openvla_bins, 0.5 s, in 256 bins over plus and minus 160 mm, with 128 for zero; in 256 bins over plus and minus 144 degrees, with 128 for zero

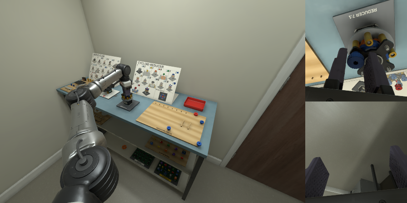R 261 515 -238, 0 82 57, 10 57 -82, 94. L -191 -65 865, 0 82 57, -56 -47 68, 29. Base. Head 84 35. Camera 578, 0 -82 -57

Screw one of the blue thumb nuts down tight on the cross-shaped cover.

128 128 128 128 128 128 255 128 128 128 128 164 153 56 128 128 128 128 128
